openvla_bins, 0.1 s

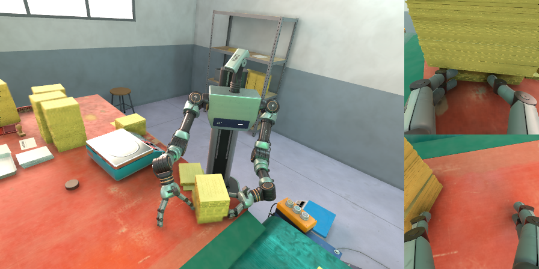R -110 357 951, 27 96 0, -81 23 -54, 126, tips 0 -83 141, 12 81 142, -12 82 142. L 97 337 1019, -96 26 -13, -25 -50 83, 55, tips 0 38 145, 12 -33 147, -12 -35 147. Camera 1591, 9 -86 -50

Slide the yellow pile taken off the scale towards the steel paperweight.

118 127 128 129 129 129 255 128 128 128 128 128 128 128 128 128 118 128 126 127 132 130 107 128 128 128 128 128 128 128 128 128
